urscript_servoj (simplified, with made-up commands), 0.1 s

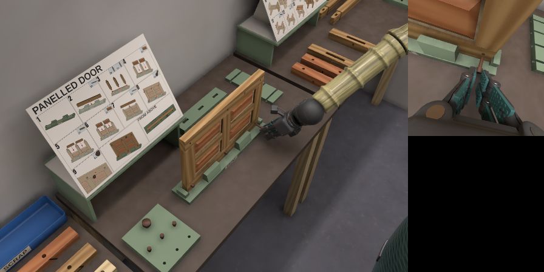R joints 132 55 28 128 -130 -48 91, 692 -315 41, 57 -3 -82, -6 -100 0, 12. Torso joints 561. Camera 285 661 1187, 38 -54 -75, -81 -58 0
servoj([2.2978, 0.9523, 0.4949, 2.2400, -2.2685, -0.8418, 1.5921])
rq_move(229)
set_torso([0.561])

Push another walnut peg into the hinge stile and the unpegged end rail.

servoj([2.3055, 0.9452, 0.4911, 2.2245, -2.2371, -0.8227, 1.5626])
rq_move(255)
